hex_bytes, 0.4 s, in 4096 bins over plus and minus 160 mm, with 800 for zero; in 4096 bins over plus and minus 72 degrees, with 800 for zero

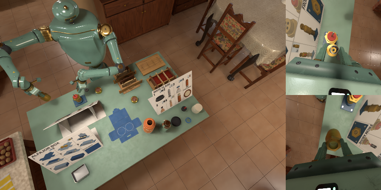R -796 1020 440, 0 100 1, 86 1 -51, 42. L -551 1112 528, -50 83 -25, -47 -2 88, 39. Base. Camera 1303, 2 92 40, 100 -2 0

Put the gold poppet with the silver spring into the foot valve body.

800800800800800800B5581C7D180B8077F87F2B28800800800
